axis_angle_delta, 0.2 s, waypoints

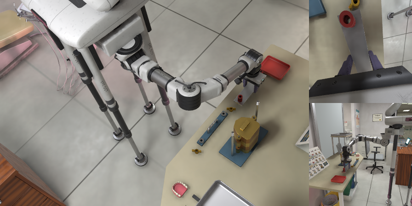R 623 361 855, 0 0 -100, -99 -12 0, 48. Base. Camera 1197 -423 2298, -50 23 -84, 65 74 -18

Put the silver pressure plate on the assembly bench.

position: -0.4 0.6 -2.8; rotation: 0.75 -0.55 0.37 0.1; gripper: 3.6
base: 0.0 0.0 0.0
